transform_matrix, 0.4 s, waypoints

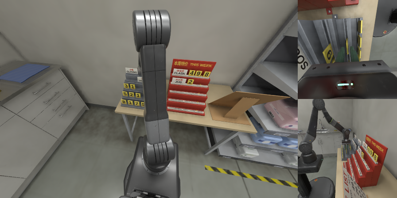R 499 98 130, 0 0 -100, -100 -1 0, 18. Base. Camera -90 15 702, 67 12 -73, 18 -98 0
matrix: 0.007 -1.000 -0.002 0.499 -1.000 -0.007 0.001 0.098 -0.001 0.002 -1.000 0.130; gripper: 0.018
base: 0.000 0.000 0.000

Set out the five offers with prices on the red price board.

matrix: 0.007 -1.000 -0.003 0.499 -1.000 -0.007 0.001 0.098 -0.001 0.003 -1.000 0.108; gripper: 0.000
base: 0.000 0.000 0.001
